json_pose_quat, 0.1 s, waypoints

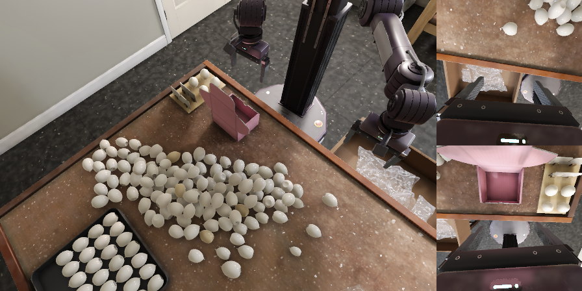R 380 -4 944, 2 -1 -100, 5 -100 1, 110. L 387 434 916, 0 0 -100, 0 -100 0, 110. Base. Camera 879 381 1590, -31 -37 -88, -67 74 -7
{"right": {"position": [0.380, -0.004, 0.944], "rotation": [0.005, 1.000, 0.023, 0.007], "gripper": 0.110}, "left": {"position": [0.387, 0.434, 0.916], "rotation": [0.001, 1.000, 0.000, -0.001], "gripper": 0.110}, "base": [0.000, 0.000, 0.000]}

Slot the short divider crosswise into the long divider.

{"right": {"position": [0.397, -0.036, 0.931], "rotation": [0.017, 0.993, 0.110, 0.045], "gripper": 0.070}, "left": {"position": [0.387, 0.436, 0.915], "rotation": [0.000, 1.000, 0.000, -0.001]}, "base": [0.000, -0.001, 0.000]}
